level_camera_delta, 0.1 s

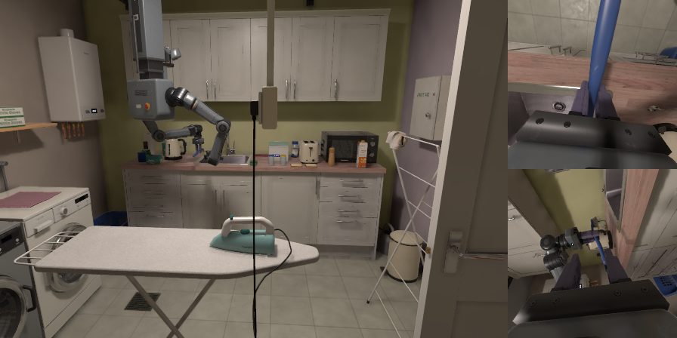R -388 446 2415, -37 0 93, 0 100 0, 45. L -501 459 2631, 0 100 0, -99 0 16, 18. Base. Camera 1497, 0 23 97, 100 0 0

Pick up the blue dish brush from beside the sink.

R500500500 L510495496500482500494 B500500500
